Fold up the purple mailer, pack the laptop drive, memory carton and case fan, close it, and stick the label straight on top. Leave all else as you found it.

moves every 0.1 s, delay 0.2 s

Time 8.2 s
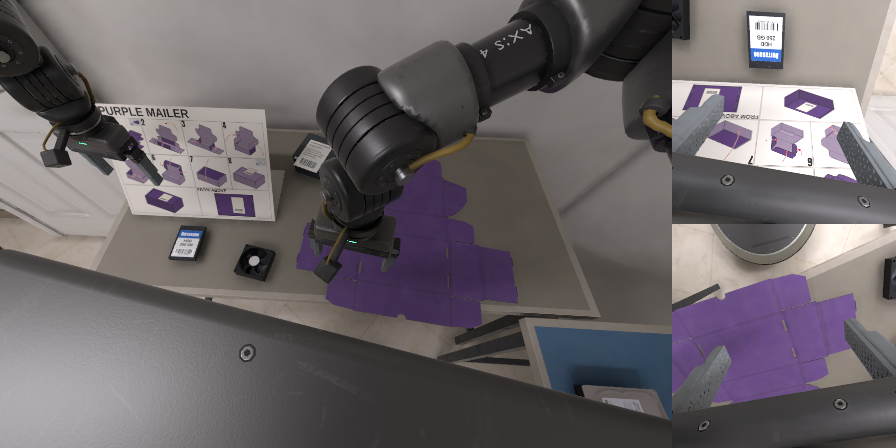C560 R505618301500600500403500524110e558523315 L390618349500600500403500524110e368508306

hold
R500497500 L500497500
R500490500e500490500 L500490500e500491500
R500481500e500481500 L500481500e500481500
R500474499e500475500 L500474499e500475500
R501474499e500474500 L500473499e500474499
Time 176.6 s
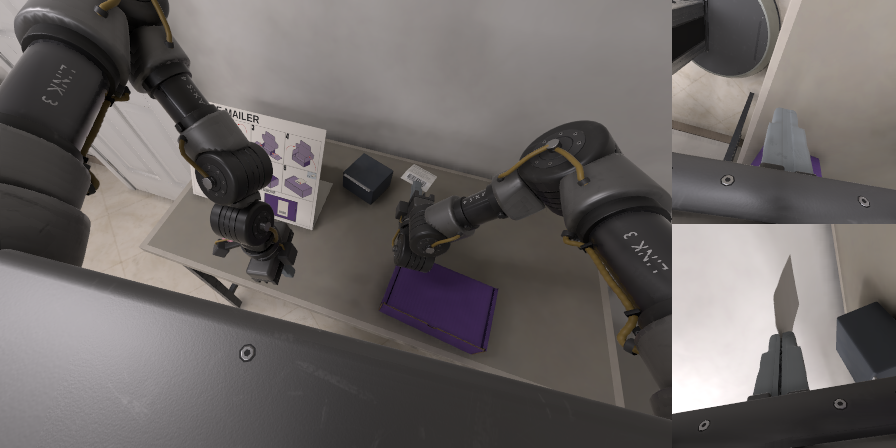C560 R551648367520514597484598489000e578574314 L473650306520598496520500598000e431540349

B500500429
B500500434
B500500443
B500500453
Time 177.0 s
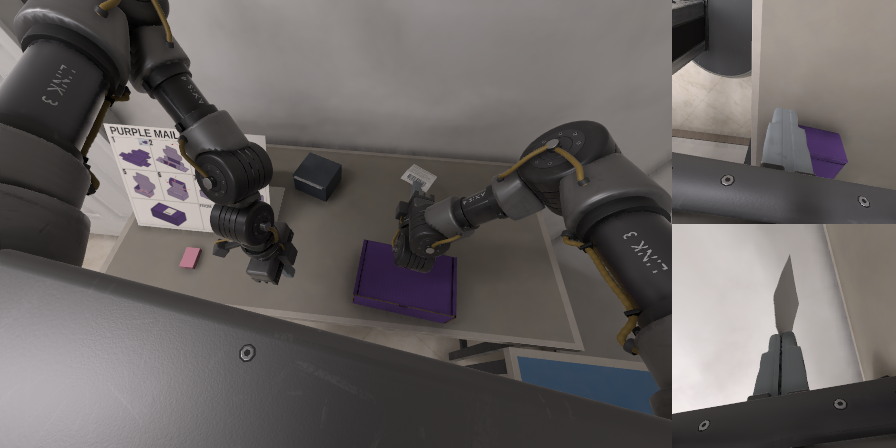C560 R551648367520514597484598489000e577574314 L472650306520598496520500598000e430540349

B500500465
B500500477
R498500501
R497500501 L498500500
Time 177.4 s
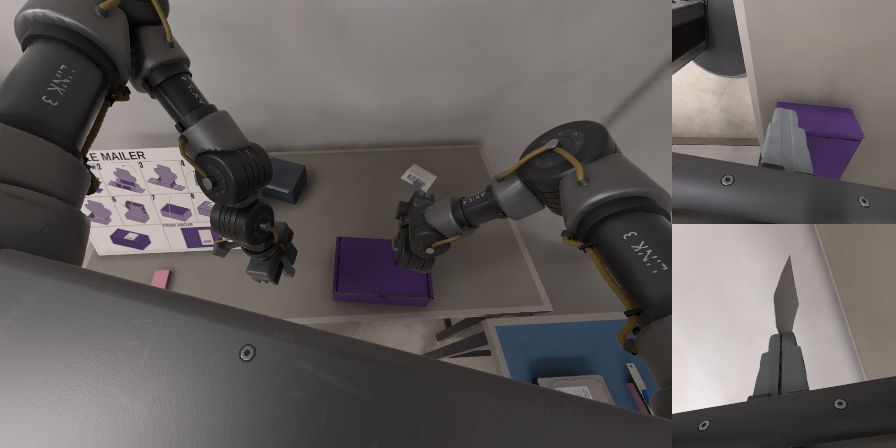C560 R551648367520514597484598489000e577574314 L472650306520598496520500598000e430540349

hold
hold
hold
hold
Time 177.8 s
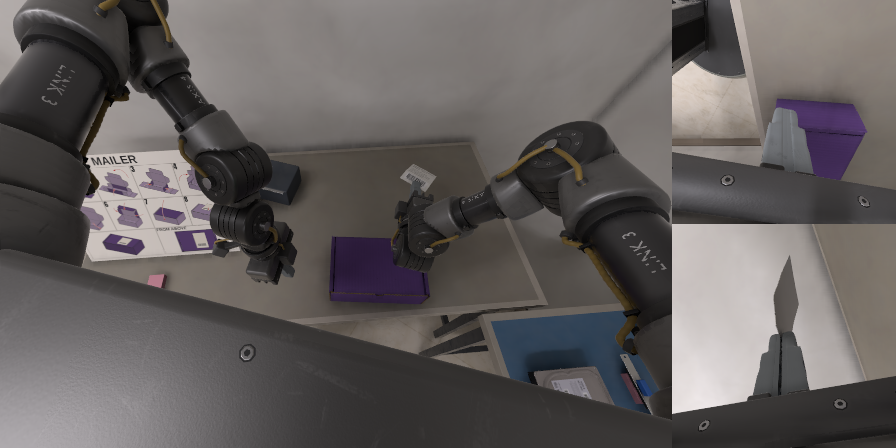C560 R550648367520514597484598489000e577575314 L472650306520598496520500598000e431540349

R497499497489497499500
R493498493478495499500
R491496490471493498500
R491497488470492499500
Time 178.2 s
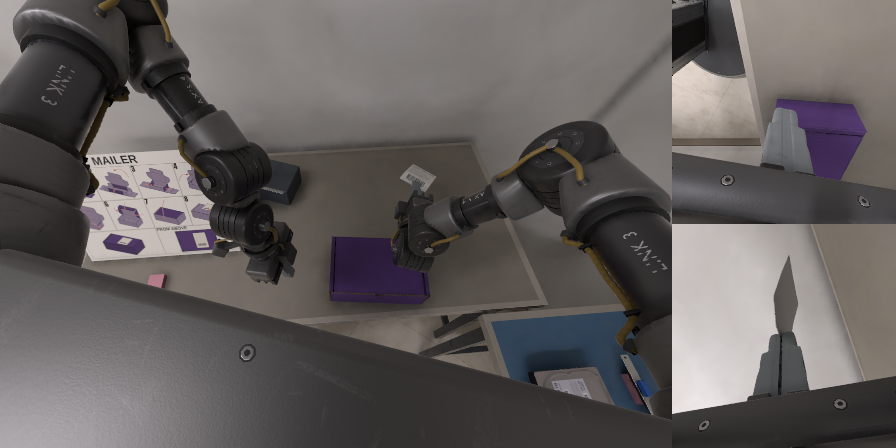C560 R550648367519518597485598485000e578573314 L472650306520598496520500598000e430540349

R492495488470492499500e538494488
R492495488471492499500
R491495485474491500500
R490494481478489502500
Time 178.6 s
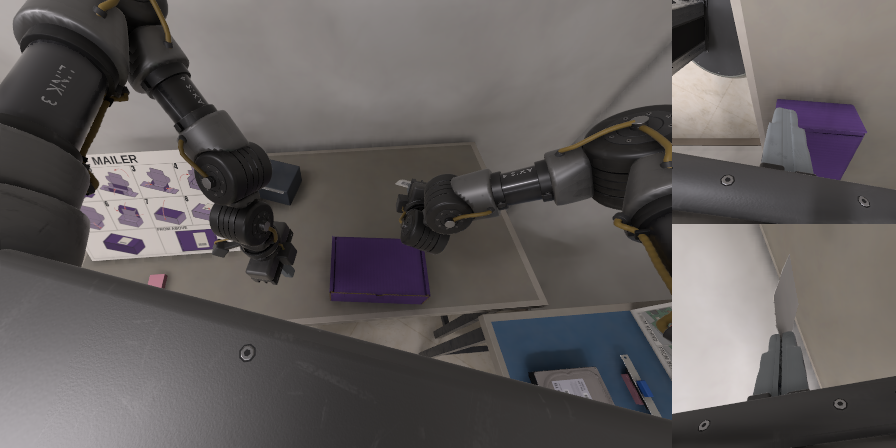C560 R547647363511553584490585448000e594567312 L472650306520598496520500598000e430540349

R488493474487486507500
R487493467495483513500
R486493460502481518500
R486492456506480521500
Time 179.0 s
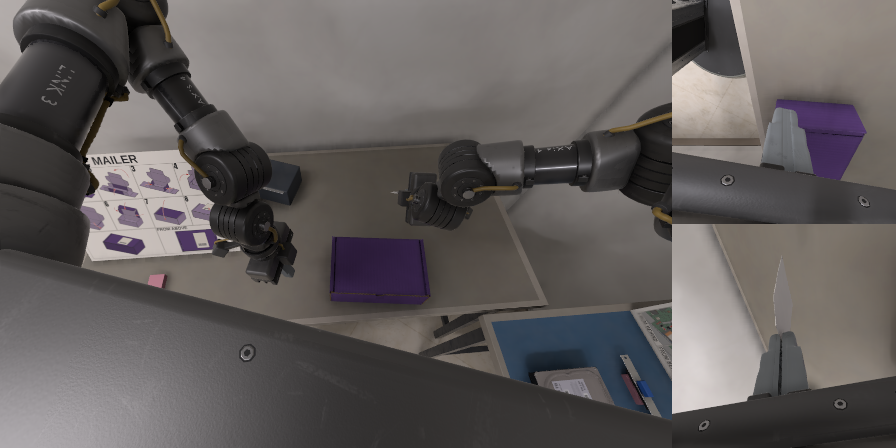C560 R543644356498575566497566425000e602562309 L472650306520598496520500598000e431540349

R486491455510481521500
R486491457513483519500 L502501502
R488497459517488513500 L514504512500498503500e512503501
R490505460520494507500 L528508523501496505500e524510501
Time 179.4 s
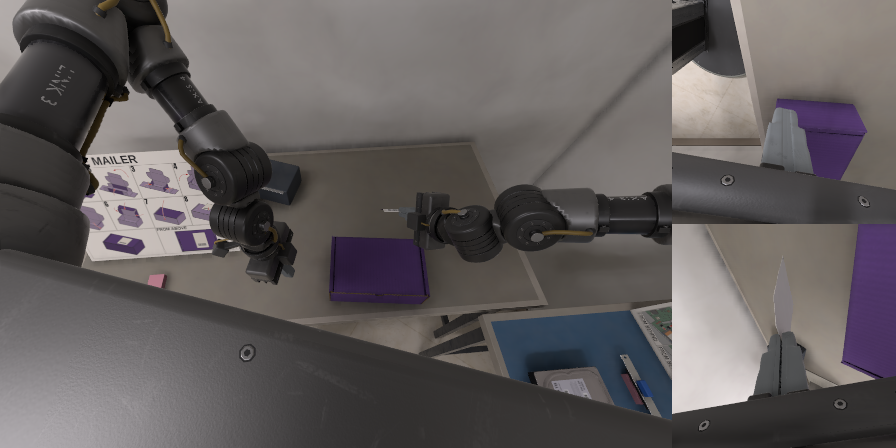C560 R536642340464567565499569428000e625572291 L472650306520598496520500598000e430540349

R494515462522501502500e491585434 L537510528501494507500e527516501
R498520465523506499500e476585433 L538510528501494507500e525520501
R499522465525509496500e465576432 L537508528501494507500e526518500
R497525460527510495500e458569432 L538510530501494507500e535513498
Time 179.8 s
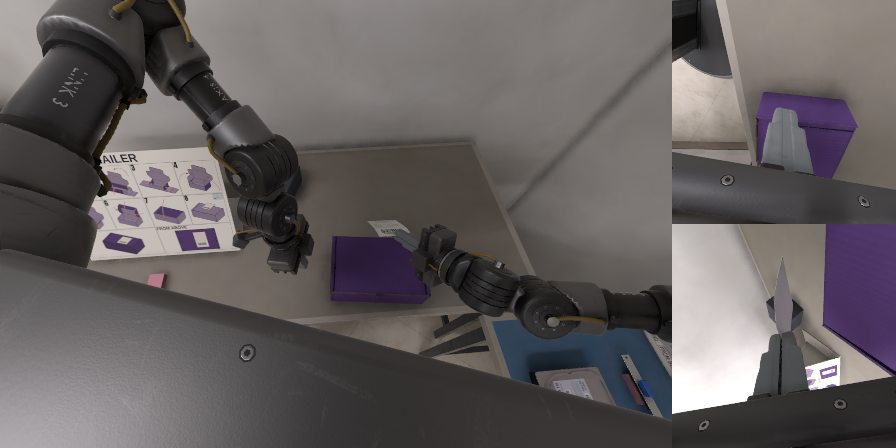C560 R532642324449546573498584446000e632598267 L481651313515599497516500599000e437543350

R496522463524510495500e462552444 L540511532501494507500e544506495
R499514476515507497500 L543512532501494507500
L537509528501495506500
L522505516501497504500
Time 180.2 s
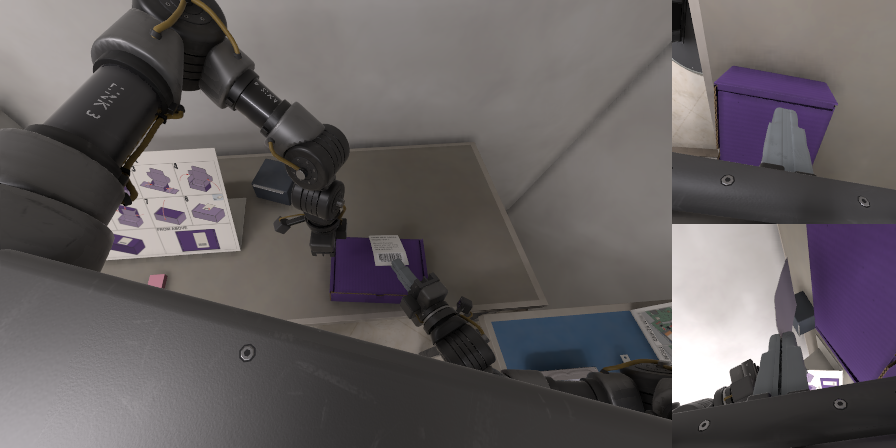C560 R531650311459521589499597476000e619624244 L496656324506600499508501600000e450549349

hold
L499500500
hold
hold
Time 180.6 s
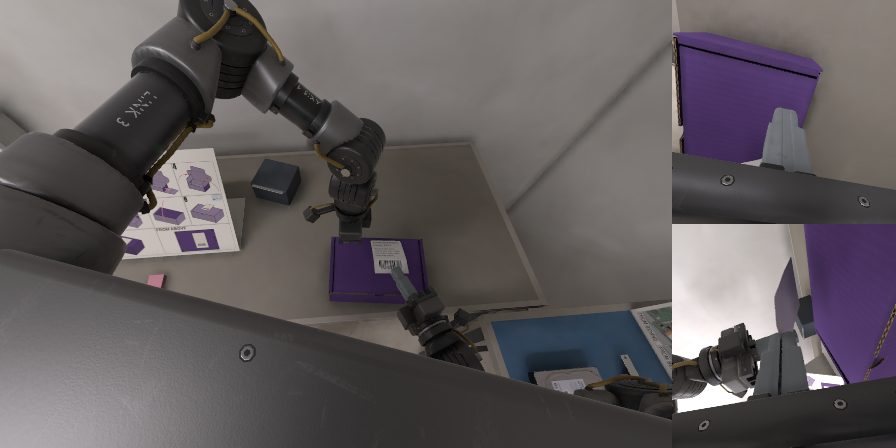C560 R531652309462517591499598481000e615627240 L505658331499600500503500600000e460550346

hold
L501500501
R501500500 L500500501
R500500500
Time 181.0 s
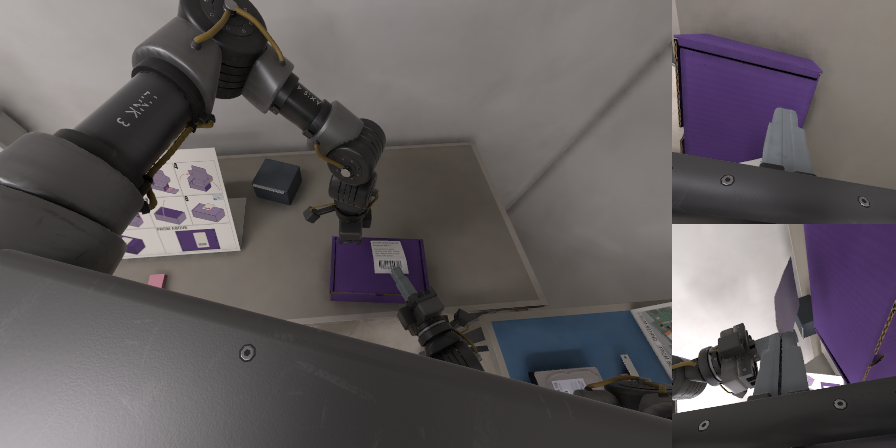C560 R531652309462517591499598481000e616627240 L505658331500600500503500600000e460550347

L500500500
hold
hold
R500510502500500499500
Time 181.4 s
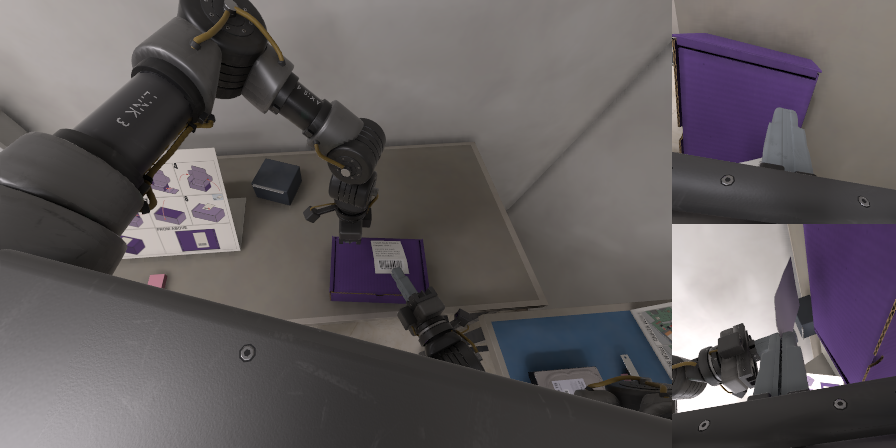C560 R531652309462517591499598481000e616627240 L506658331500600500503500600000e460550347

R499519502500501499500
R498523501
R499520499 L502500500
R499516497 L517503499
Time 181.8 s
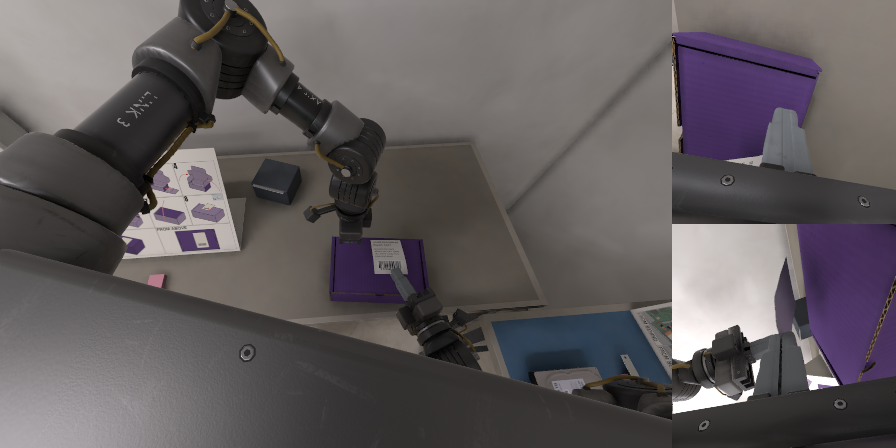C560 R531655309463517591500598481000e615627240 L506658331500600500503500600000e460550347

R500514496 L534507499
R500513495 L546509498
R501513495 L548509498e541510483
R501508496 L543510498
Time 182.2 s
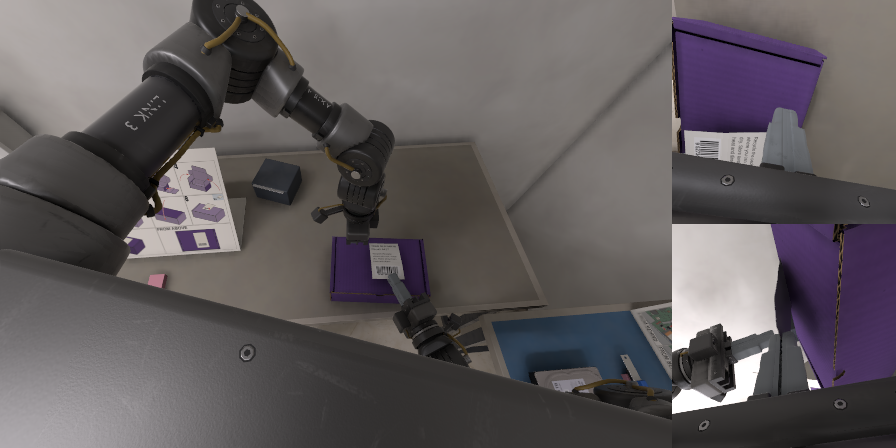C560 R531662309463517591499598481000e613629239 L512660331500600500503500600000e466552345

L536512499e530517484
L522515500e515524490
L509517500e503526495
R499500501 L501516500e497523498
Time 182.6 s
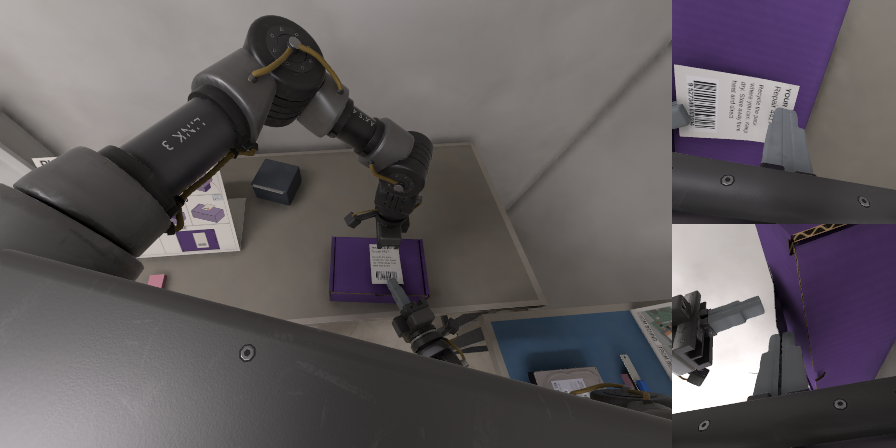C560 R531666307463517591499598481000e611630238 L528664331499600500504500600000e480557339

R499500501500500500510 L499512500e496517499
R499499500500500500509 L499507500
R500498499
hold
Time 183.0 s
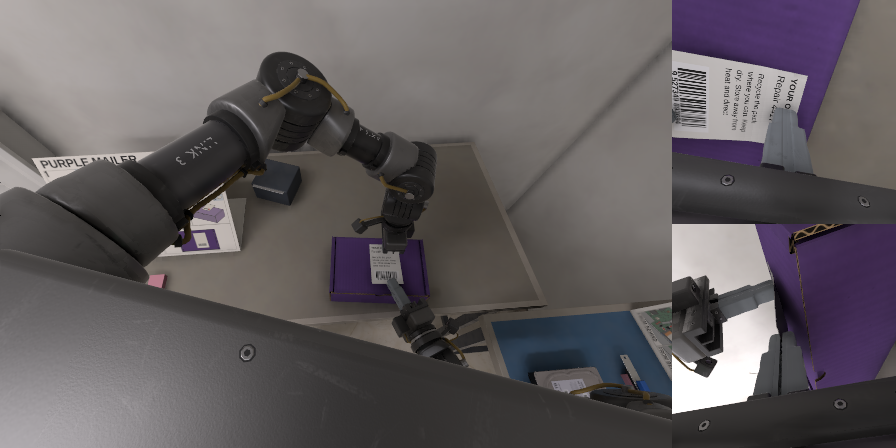C560 R531666307463517591499598481000e612630237 L531669330500600500503500600000e480566337

R500499497
R501499490e502500497
R502501480e502501491
R503505471
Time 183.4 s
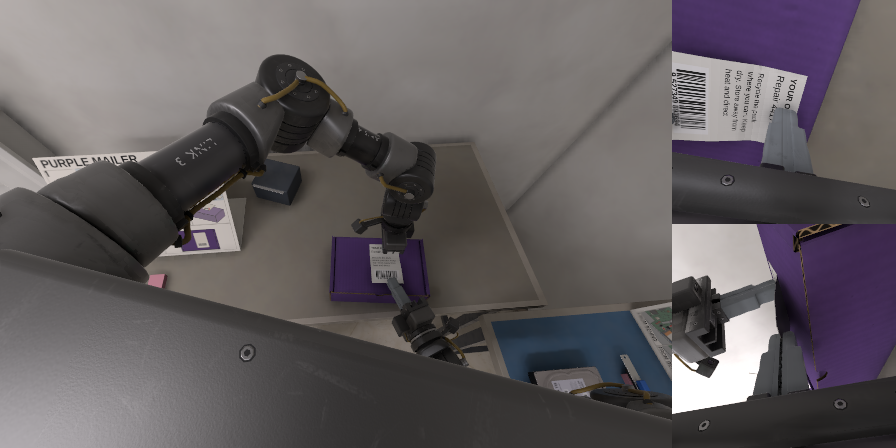C560 R531665307464517591500598481007e612630238 L531669331500600500504500600000e480566337

R502511467
R500518478
R499523491
R498516505
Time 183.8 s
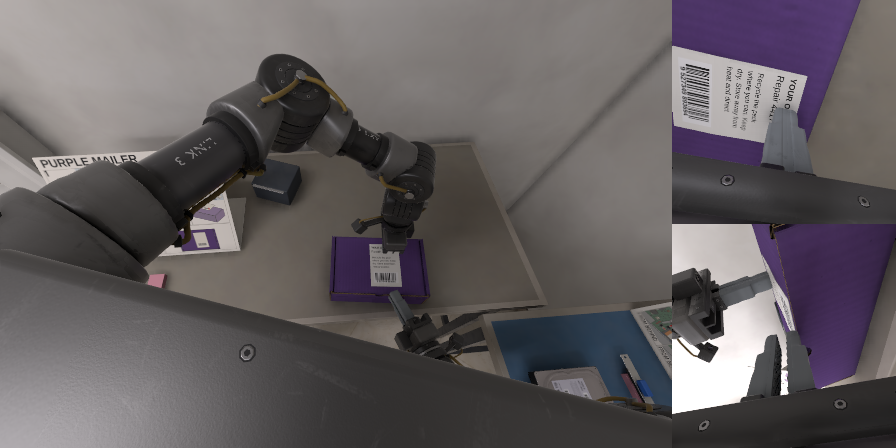C560 R531666298463517592499598482007e612630232 L531669331500600500504500600000e480566337

R497508508 L500503499
R498502507 L499504494
R499500503 L499504487
L499504481
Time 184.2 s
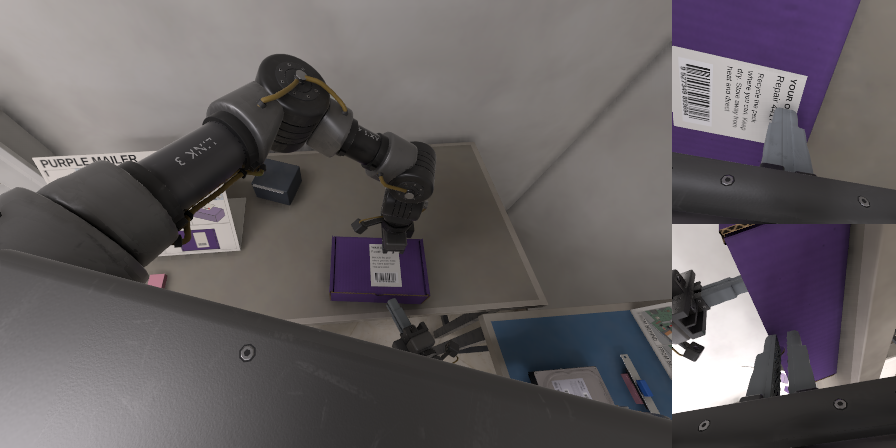C560 R531673297463517591499598481008e609632231 L531669331500600500503500600000e480566337

L499504477
L499504476
L499504477
L499504478
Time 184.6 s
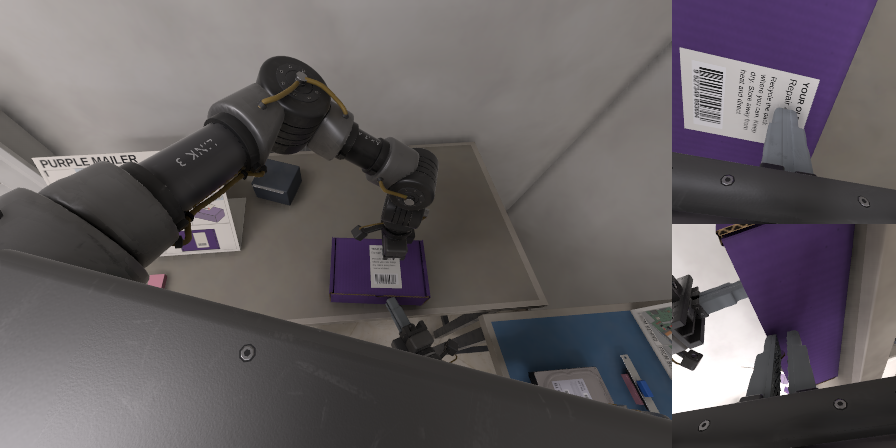C560 R530673297463517591500598481008e609632231 L531669326500600501503499600000e480567337

L499504477
L499504477
L499504477
L499504479
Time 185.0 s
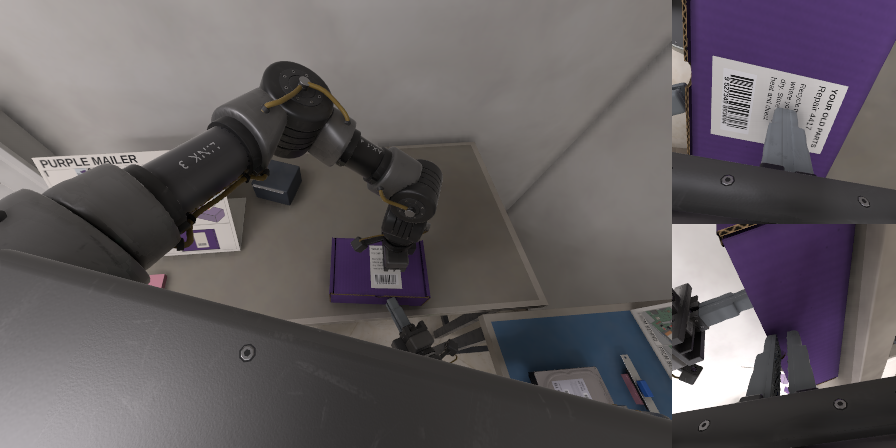C560 R531673297463517591500598481008e609632231 L530669320500600502503498600000e481568336

L499504478
L499504477
R502499501500500500521 L498502478498501500510e506502496
R513495493 L493488485
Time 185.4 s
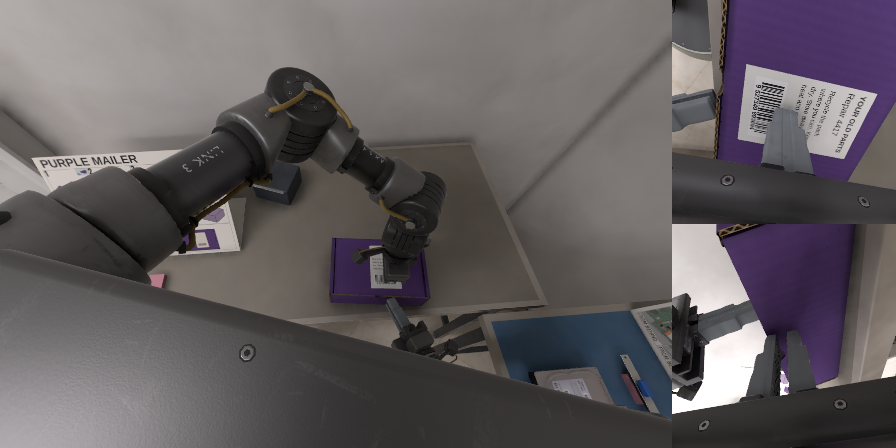C560 R531673297463517591499598481008e609632231 L530670313500600502503498600000e483570335

R527489486499499500540e526484493 L485473494499500499534
R537482486499499500534e536475493 L471468503499499497500
R540476494500499500540e539471496 L458475505499500496540
R541473499500500500532e539468496 L450480508499500495530
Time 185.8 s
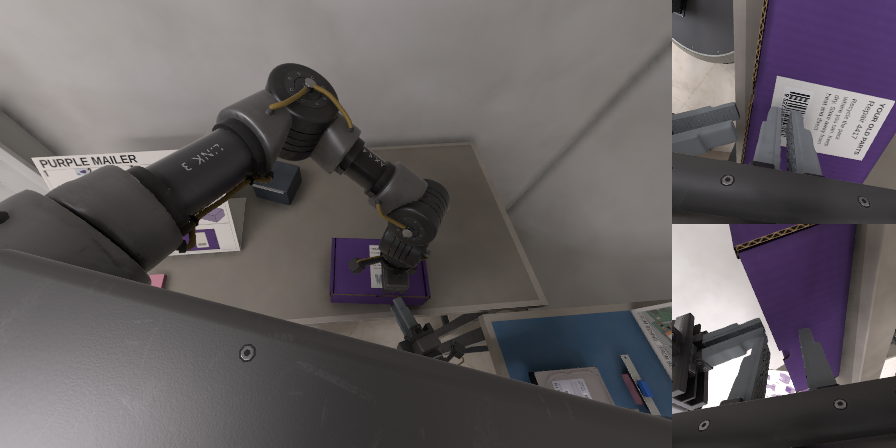C560 R535671294463518591500598481037e614630229 L527665307501600501504499600015e482567336

R540473500500500500540 L448482508499500495540
R541473500501500500530 L449482507499500496527
R539475500 L449481506500500496538
R527482500 L450481507500500496500e439483512
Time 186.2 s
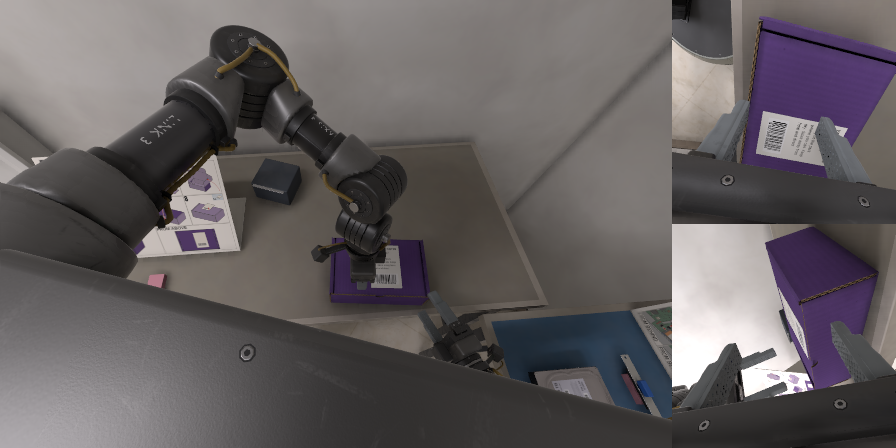C560 R551661293463518591500598480094e629618227 L510656310507600500503500600072e464560345

L452483506500500496500
L467489505499500497500
hold
hold
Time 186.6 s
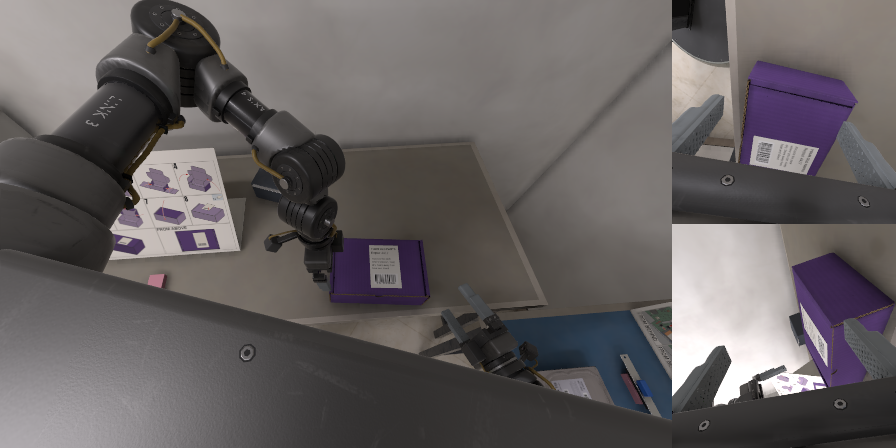C560 R561654293462518591500598481110e637608225 L491649313513599500503499600110e440555350

hold
L502500499
hold
hold
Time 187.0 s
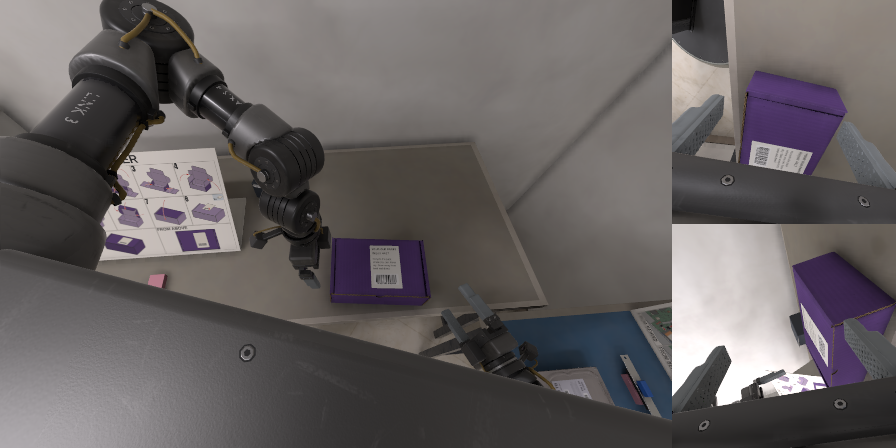C560 R561654293463517591500598481110e637608225 L487648313514599499503500600110e435554350

R497499500 L497500500
hold
hold
hold
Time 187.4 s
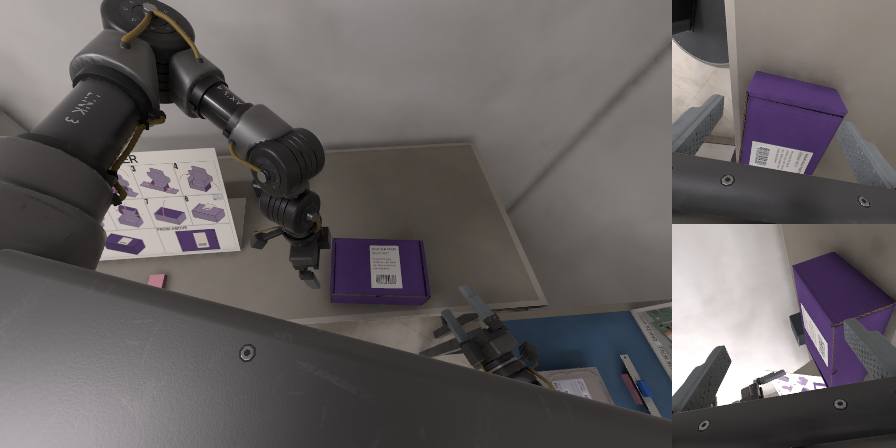C560 R561654293463517591500598481110e638608225 L487648313514599499503500600110e436554350

hold
R499500500 L499500500
hold
hold
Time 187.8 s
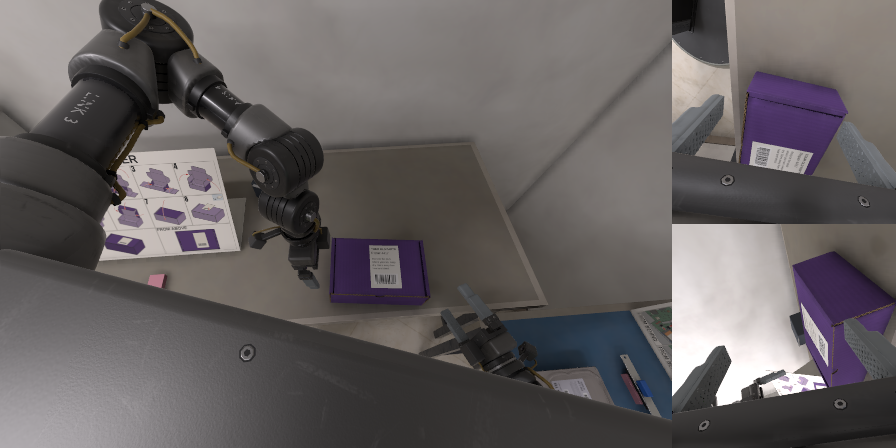C560 R561654293463517591500598481110e637608225 L487648313514599499503500600110e435554350

hold
hold
hold
hold
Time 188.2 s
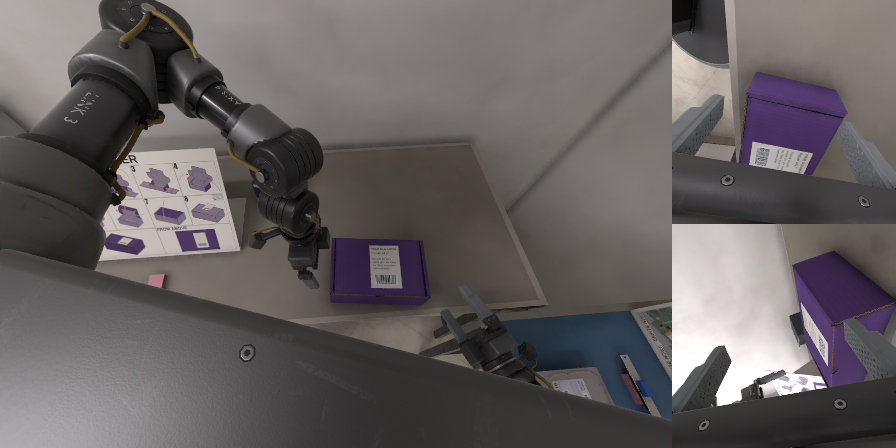C560 R561654293463517591500598481110e637608225 L487648313514599499503500600110e435554350

hold
hold
hold
hold
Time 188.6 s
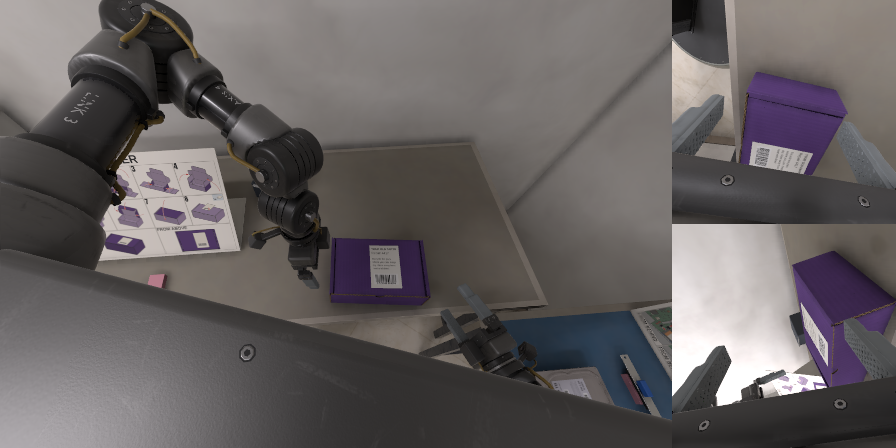C560 R561654293463517591500598481110e637608225 L487648313514599499503500600110e435554350

done
